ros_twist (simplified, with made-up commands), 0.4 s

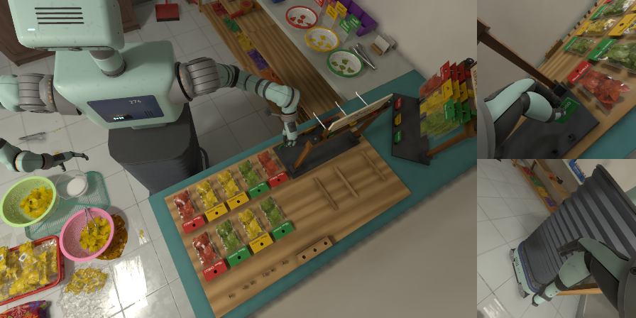R 62 -379 742, 1 0 -100, -50 87 -1, 81, tips 13 -10 103, 18 89 104, 3 90 105. L 157 548 874, 2 -4 -100, -96 -29 -1, 0, tips 13 -34 104, 17 -46 105, 4 -45 106. Base. Camera 580 240 1749, -39 10 -91, 16 99 4

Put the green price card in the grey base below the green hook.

right_twist: {linear: {x: 0.000, y: 0.000, z: 0.000}, angular: {x: 0.00, y: 0.00, z: 0.00}}
right_gripper: {position: 0.081}
right_thumb: {thumb_x: 0.000, thumb_y: 0.000, thumb_z: 0.000}
right_index: {index_x: 0.000, index_y: 0.000, index_z: 0.000}
right_middle: {middle_x: 0.000, middle_y: 0.000, middle_z: 0.000}
left_twist: {linear: {x: -0.096, y: 0.104, z: -0.004}, angular: {x: 0.09, y: -0.01, z: 0.13}}
left_gripper: {position: 0.000}
left_thumb: {thumb_x: 0.000, thumb_y: 0.000, thumb_z: 0.000}
left_index: {index_x: 0.000, index_y: 0.000, index_z: 0.000}
left_middle: {middle_x: 0.000, middle_y: 0.000, middle_z: 0.000}
cmd_vel: {linear: {x: 0.000, y: 0.000}, angular: {z: 0.000}}
